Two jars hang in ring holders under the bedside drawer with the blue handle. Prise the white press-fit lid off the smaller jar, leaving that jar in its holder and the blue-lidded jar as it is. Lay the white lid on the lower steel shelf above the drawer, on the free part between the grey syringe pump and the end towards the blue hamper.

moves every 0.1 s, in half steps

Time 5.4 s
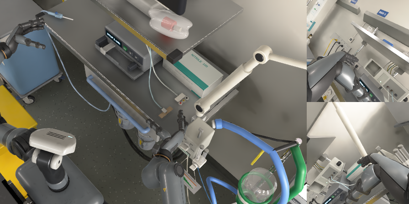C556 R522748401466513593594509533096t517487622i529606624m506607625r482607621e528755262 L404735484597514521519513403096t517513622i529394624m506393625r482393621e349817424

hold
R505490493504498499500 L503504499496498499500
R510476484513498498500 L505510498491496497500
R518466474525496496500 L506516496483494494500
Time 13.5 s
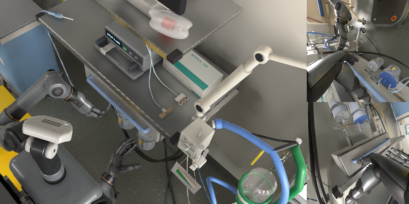C556 R497826402585457530476518595096t517487622i529606623m506607625r482607621e480830280 L449813455540566563444463574096t517513622i529394623m506393625r482393621e352811413

R471560540495480530500 L518534485484492492500
R468558542497480531500 L518534485485490495500
R468558542497480531500 L519532483483490494500
R467556543498480529500 L516532485484490492500
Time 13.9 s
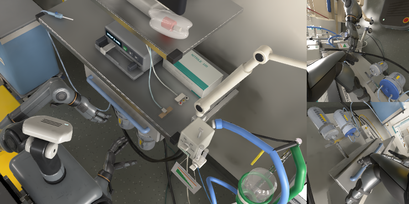C556 R491838411588475541461513591096t517487622i529606623m506607625r482607621e481832285 L453819452539571558438474574096t517513622i529394623m506393625r482393621e353815409

R465556543498480529500 L516534485484490492500
R467560543495480530500 L517536483483488494500
R470566542494480530500 L519536481481488493500
R473572539492480529500 L519536481479488493500
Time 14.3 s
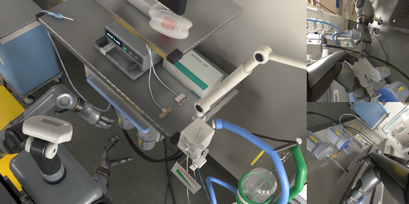C556 R483854421583498555445505583096t517487622i529606623m506607625r482607621e483834293 L457828448539577551429489570096t517513622i529394623m506393625r482393621e355818403

R476578536491480526500 L519536483479486493500
R482568532492482523500e517504530 L516530485484488492500
R487552525491486518500e512502526 L513524488488492493500
R493530514494492511500e509500516 L506514494492496497500
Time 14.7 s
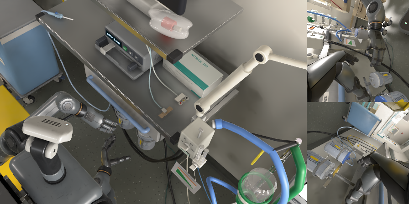C556 R479868428576514564435501576096t517487622i529606623m506607625r482607621e487835299 L460834445538581545424500565096t517513622i529394623m506393625r482393621e357821397

R496510505
hold
hold
R501500498
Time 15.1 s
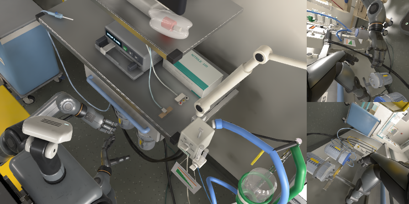C556 R479868428575514564435500576096t517487622i529606623m506607625r482607621e488835300 L460835445538581545424500565096t517513622i529394623m506393625r482393621e357821397

R501506498e502506501 L500504500e504510495
R500516500e502516501 L500514500e504520495
R502526501e500528500 L500526500e501528498
R500534500e498536499 L500534500e500536500
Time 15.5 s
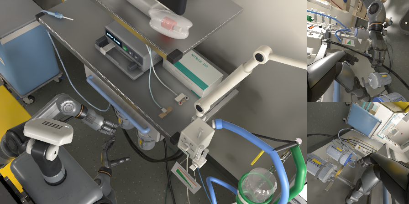C556 R479872428575514564435500576096t517487622i529606623m506607625r482607621e488838300 L460839445538581545424500565096t517513622i529394623m506393625r482393621e358824396

R500542500e502540501 L500544500e499540497
R500552500e504542506 L500552500e498540495
R500548500e503542503 L500548500e499540496
R500542500e501542503 L500544500e499542497
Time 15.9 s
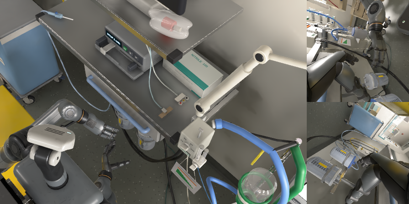C556 R479883428575514564435500576096t517487622i529606623m506607625r482607621e488847301 L460849445538581545424500565096t517513622i529394623m506393625r482393621e358833395

R500540500e500542500 L500540500e500542500
R500540500e498542499 L500538500e500542500
R500540500e500540500 L500538500e500540500
R500538500e500540500 L500540500e500540500
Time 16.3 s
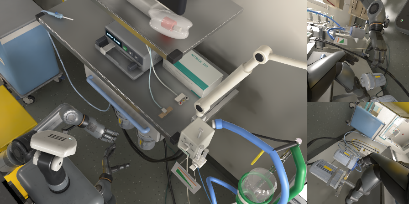C556 R479891428575514564435500576096t517487622i529606623m506607625r482607621e488856301 L460857445538581545424500565096t517513622i529394623m506393625r482393621e358842395

R500540500e500540500 L500540500e498540499
R500540500e498542499 L500538500e500540500
R500540500e500542500 L501540498e498540499
R500540500e502542501 L500542500e498540499
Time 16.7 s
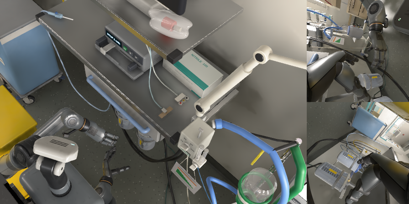C556 R479900428575514564435500576096t517487622i529606623m506607625r482607621e488864301 L460867445538581545424500565096t517513622i529394623m506393625r482393621e358851395

R500540500e500542500 L500540500e500542500
R500542500e500542500 L500542500e500542500
R500542500e498542499 L500540500e500542500
R500542500e500542500 L500542500e500542500
